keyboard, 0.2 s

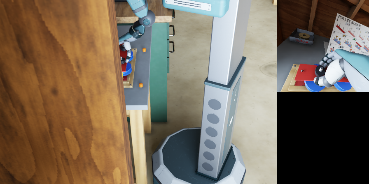R -132 897 1355, -11 94 -31, -88 5 47, 42, tips 15 18 124, 24 75 125, 6 74 125. Base. Camera 1847, -4 63 77, 100 6 0

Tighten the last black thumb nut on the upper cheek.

> a1 s1 i7 q11 l3 z2 index 0 1 0 middle 0 1 0
